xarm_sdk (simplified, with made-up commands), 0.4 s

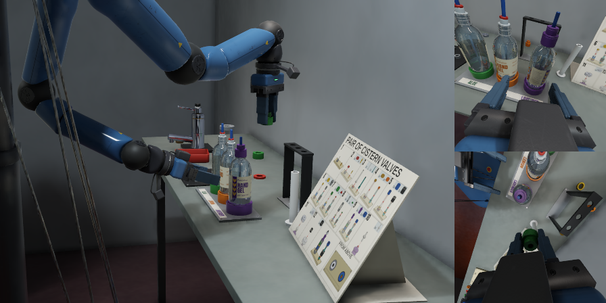R 574 110 1106, 0 0 -100, 77 64 0, 33. L 427 171 937, 93 14 -34, 15 -99 0, 84. Base. Camera 50 -1408 1383, 26 94 -23, 97 -26 2
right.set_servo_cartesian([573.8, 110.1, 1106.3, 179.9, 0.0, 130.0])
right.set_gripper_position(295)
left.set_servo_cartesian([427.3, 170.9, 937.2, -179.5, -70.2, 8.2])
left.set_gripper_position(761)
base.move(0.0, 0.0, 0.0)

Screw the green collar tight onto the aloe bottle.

right.set_servo_cartesian([573.0, 111.9, 1106.5, 179.9, 0.1, 130.0])
right.set_gripper_position(240)
left.set_servo_cartesian([426.7, 172.3, 937.2, -179.8, -70.2, 8.6])
base.move(-11.1, 47.3, 0.0)
